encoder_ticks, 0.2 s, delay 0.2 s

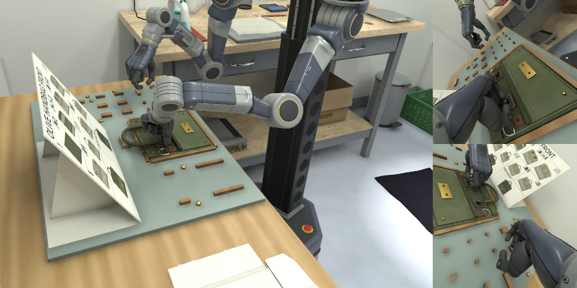R joints 74 17 -52 123 33 -98 -18, 400 -274 73, 0 0 -100, 96 26 0, 11, tips 17 28 106, 18 66 108, 6 43 74, -10 40 66, -22 39 59. L joints -1 53 -33 54 64 -94 -78, 511 -29 24, -1 0 -100, 34 94 -1, 7, tips 19 -32 106, 18 -62 108, 7 -45 70, -10 -42 62, -22 -41 56. Torso joints 554. Base. Camera 1077 736 640, -60 -58 -55, -72 70 4
2885,2244,1453,3452,2427,932,1840,11,17,28,106,18,66,108,6,43,74,-10,40,66,-22,39,59,2039,2649,1668,2662,2771,980,1166,7,19,-32,106,18,-62,108,7,-45,70,-10,-42,62,-22,-41,56,554,0,0,2048

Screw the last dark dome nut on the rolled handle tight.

2885,2244,1453,3451,2428,932,1840,11,17,28,107,18,66,108,6,43,74,-10,40,65,-22,39,60,2039,2649,1668,2661,2771,980,1166,0,16,-39,104,20,-54,106,7,-45,69,-10,-42,61,-22,-41,55,554,0,0,2048
